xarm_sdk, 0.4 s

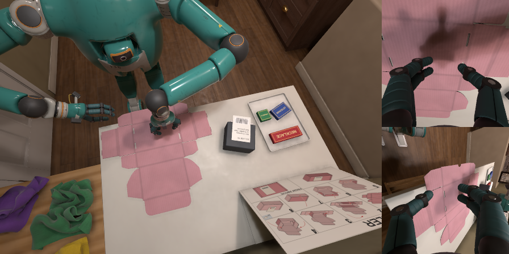R 356 -114 90, -3 71 -70, 3 70 71, 48, tips 0 -33 146, 12 32 146, -12 32 146. L 463 116 61, 1 -2 -100, 0 100 -2, 48, tips 0 33 145, 12 -32 147, -12 -32 147. Base. Camera 736 159 751, -35 8 -93, 24 97 0
right.set_servo_cartesian([355.6, -113.7, 89.5, 134.6, -2.3, 179.8])
right.set_gripper_position(321)
right.move_thumb(0.0, -32.9, 145.7)
right.move_index(11.5, 31.8, 146.5)
right.move_middle(-11.5, 31.9, 146.5)
left.set_servo_cartesian([462.6, 115.6, 61.2, -179.0, 0.3, -179.8])
left.set_gripper_position(323)
left.move_thumb(0.0, 33.1, 145.3)
left.move_index(11.5, -31.9, 146.8)
left.move_middle(-11.5, -31.9, 146.8)
base.move(0.0, 0.0, 0.0)

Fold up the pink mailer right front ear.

right.set_servo_cartesian([350.0, -112.2, 78.7, 134.7, -2.3, 179.6])
right.set_gripper_position(327)
right.move_thumb(0.0, -33.3, 145.0)
right.move_index(11.5, 32.2, 146.5)
right.move_middle(-11.5, 32.2, 146.5)
left.set_servo_cartesian([464.0, 116.3, 50.5, -179.0, 0.3, -180.3])
left.set_gripper_position(324)
left.move_thumb(0.0, 33.3, 145.5)
left.move_index(11.5, -32.2, 146.9)
left.move_middle(-11.5, -32.2, 146.9)
